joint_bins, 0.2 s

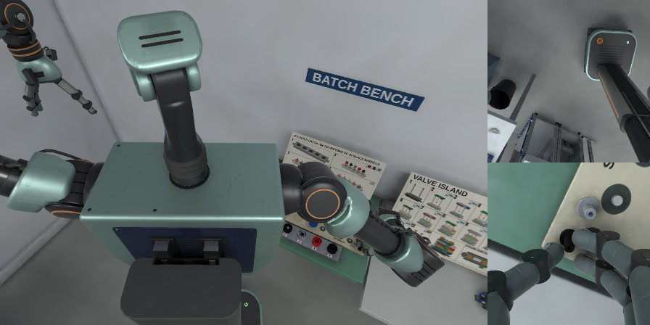R joints -28 53 72 63 -53 -21, 230 -598 832, 0 0 -100, 100 4 0, 7, tips 0 -13 145, 12 11 146, -12 11 147. L joints 18 131 117 -46 90 -70, 338 391 1446, 0 0 -100, 0 -100 0, 126, tips 0 75 145, 12 -74 147, -12 -74 147. Torso joints 903. Base. Camera -235 -92 1882, 66 0 -75, 0 -100 1

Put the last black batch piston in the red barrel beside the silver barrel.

128 128 128 128 128 128 0 128 131 128 128 126 128 128 125 128 128 128 128 128 128 128 255 128 128 128 128 128 128 128 128 128 128 128 128 128
